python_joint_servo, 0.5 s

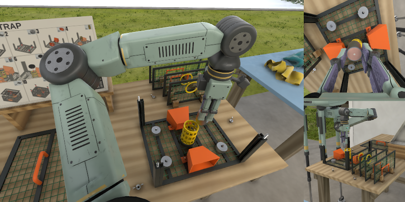R joints -8 110 71 115 64 97 8, 459 -331 186, 0 -1 -100, -86 50 -1, 34. Torso joints 616. Base. Head -24 44. Camera 231 -33 549, 66 -29 -69, -41 -91 0
arm.servo_j([-0.140, 1.927, 1.244, 2.003, 1.117, 1.689, 0.148])
arm.gripper.move(0.034)
torso.move(0.616)
base.move(0.000, 0.000, 0.000)
head.move(-0.420, 0.766)

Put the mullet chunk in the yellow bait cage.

arm.servo_j([-0.230, 1.894, 1.210, 2.068, 1.114, 1.707, 0.170])
arm.gripper.move(0.022)
head.move(-0.422, 0.766)
